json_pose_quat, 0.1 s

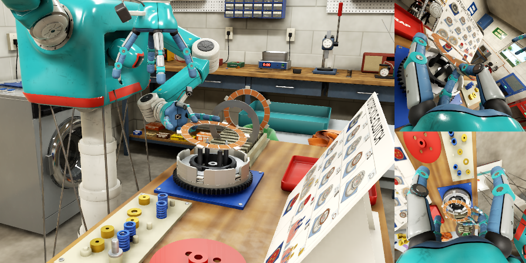R 382 -405 1151, -1 0 -100, -50 87 1, 126, tips 0 -73 123, 72 0 123, 0 72 123, -72 0 123. L 391 -167 993, 81 -59 0, 0 0 100, 0, tips 0 5 122, 76 0 122, 0 -5 122, -76 0 122. Base. Camera 657 -1074 1242, -26 92 -28, 96 28 2
{"right": {"position": [0.382, -0.405, 1.151], "rotation": [0.005, 0.257, -0.966, -0.001], "gripper": 0.126, "thumb": [0.000, -0.073, 0.123], "index": [0.072, 0.000, 0.123], "middle": [0.000, 0.072, 0.123], "ring": [-0.072, 0.000, 0.123]}, "left": {"position": [0.391, -0.167, 0.993], "rotation": [0.628, 0.631, 0.323, 0.321], "gripper": 0.000, "thumb": [0.000, 0.005, 0.122], "index": [0.076, 0.000, 0.122], "middle": [0.000, -0.005, 0.122], "ring": [-0.076, 0.000, 0.122]}, "base": [0.000, 0.000, 0.000]}

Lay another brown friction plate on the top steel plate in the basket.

{"right": {"position": [0.382, -0.405, 1.150]}, "left": {"position": [0.390, -0.167, 0.983], "rotation": [0.630, 0.626, 0.326, 0.324], "gripper": 0.001, "thumb": [0.000, -0.020, 0.101], "middle": [0.000, 0.029, 0.089], "ring": [-0.075, 0.000, 0.122]}}
